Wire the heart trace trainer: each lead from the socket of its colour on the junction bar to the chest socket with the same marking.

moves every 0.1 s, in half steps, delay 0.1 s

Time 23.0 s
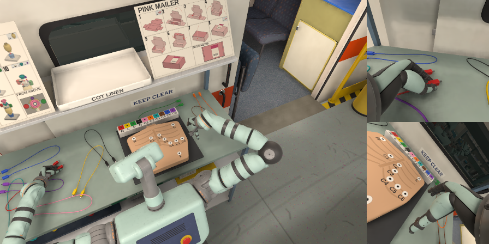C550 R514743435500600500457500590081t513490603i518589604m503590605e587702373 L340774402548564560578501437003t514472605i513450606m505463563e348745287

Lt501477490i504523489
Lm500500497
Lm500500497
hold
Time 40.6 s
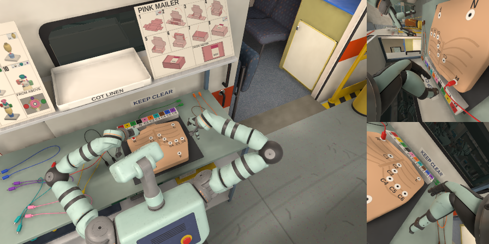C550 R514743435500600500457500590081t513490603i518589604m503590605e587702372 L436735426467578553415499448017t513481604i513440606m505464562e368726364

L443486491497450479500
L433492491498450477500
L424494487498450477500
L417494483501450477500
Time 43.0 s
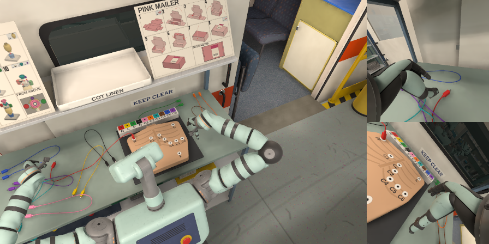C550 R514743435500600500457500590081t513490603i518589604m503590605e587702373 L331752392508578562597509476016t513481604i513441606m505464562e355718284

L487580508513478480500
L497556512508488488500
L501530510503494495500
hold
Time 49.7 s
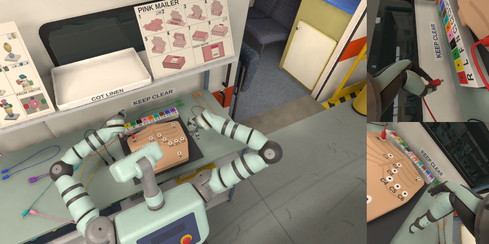C550 R514743435500600500457500590081t513490603i518589604m503590605e587702372 L415743458443570543453515413002t513472604i513453605m506462552e374725369

L501538498498508506500e498518503
L501518496
L501504496
L499498497500500500500
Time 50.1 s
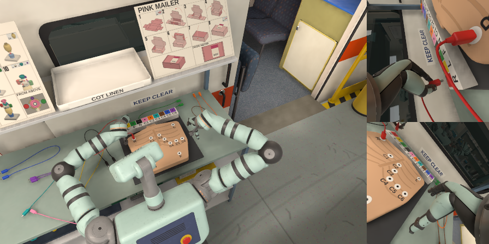C550 R514743435500600500457500590081t513490603i518589604m503590605e587702372 L416752459441567545445509417002t513472604i513453605m506462552e374728370

hold
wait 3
L498496496
hold
hold
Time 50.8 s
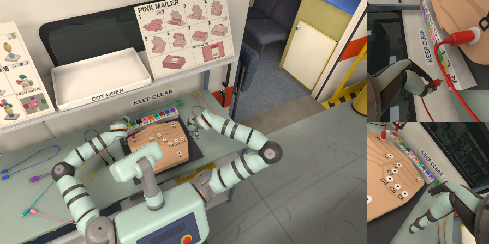C550 R514743435500600500457500590081t513490603i518589604m503590605e587702372 L416752459441567545445508417002t513472604i513453605m506462552e374729370

hold
L498504496501500510500
L499512497500500517500
L499512497501500513500
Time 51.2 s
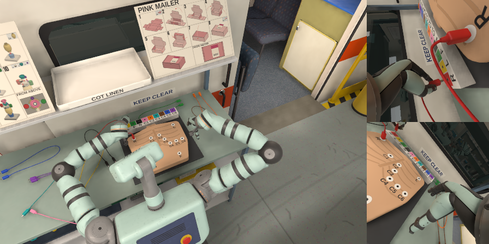C550 R514743435500600500457500590081t513490603i518589604m503590605e587702372 L415753458438564545445506417002t513472604i513453605m506462552e374729370

L501508496
L498506496
L499506497
L499506497
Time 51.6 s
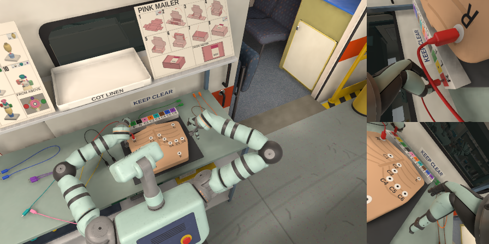C550 R514743435500600500457500590081t513490603i518589604m503590605e587702372 L415755458436562546445504417002t513472604i513453605m506462552e374730371

L499506497
hold
hold
hold
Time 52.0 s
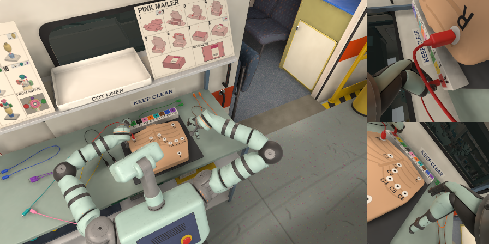C550 R514743435500600500457500590081t513490603i518589604m503590605e587702373 L415756458436562546445504417002t513472604i513453605m506462552e374731371

Lt505469484i507531481m500500501
R499496497 L497502498t506463479i509536475
Lt506462478i509537474
hold
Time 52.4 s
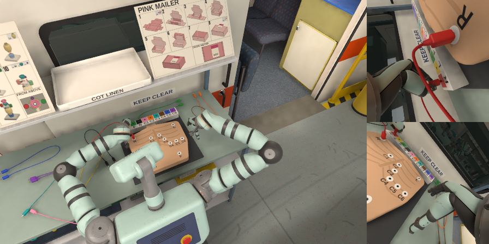C550 R514743435500600500457500590081t513490603i518589604m503590605e587702373 L415757458436562546445504417001t513472604i513453605m506462553e374731371

L498502496m500500499
L496506495
L496508495
L493510496
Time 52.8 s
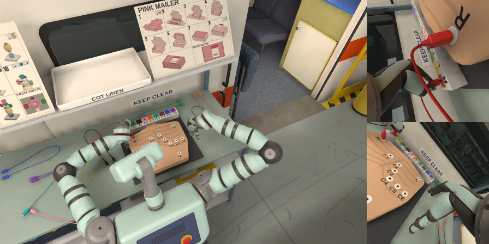C550 R514743435500600500457500590081t513490603i518589604m503590605e587702373 L415757458436561546445505417001t513471604i513452606m506462553e374731371

L493514496i509538472
L493514496497500501500
L493514496
hold
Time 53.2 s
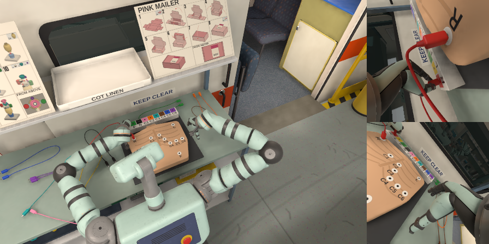C550 R514744435500600500457500590081t513490603i518589604m503590605e587702373 L415758458436561546445504417000t512469603i513451606m506462552e374732371

Lt507466479i510540472
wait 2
R499490497 L495502497t503482492i504523490
R499484497e503508514 L495496497t500501500i500501500
R497486498 L495494497i500499500
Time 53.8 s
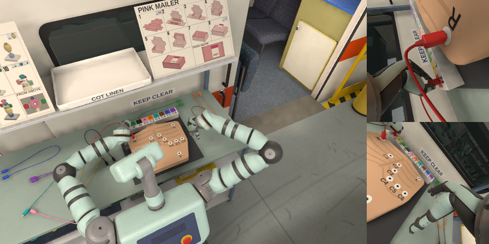C550 R515743435500600500457500590081t513490603i518589604m503590605e587702373 L415758458436561546444504417000t512469603i513450606m506462552e374732371

L499494494t499502500i499499500
R501496496 L509486487i500499499
L523474480t500503500i500499499
L539452471t500508500i500494498m500501504
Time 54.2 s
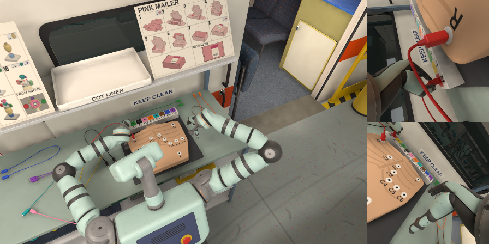C550 R514742435500600500457500590081t513490603i518589604m503590605e587703373 L415757457436562545445504417004t512471603i512446607m506462552e374731370

L546430464t501509501i500493499m500501503
L546420464i500494500m500501507
L541416467i500498500e529442500
L527420477m500500505
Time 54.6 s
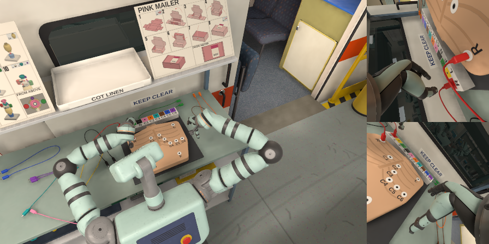C550 R514742435500600500457500590081t513490603i518589604m503590605e587703373 L425744450436562546445504417014t512479604i513441605m506463556e378722371

L513428487m499500504
L504448493
L501470496
L499486497
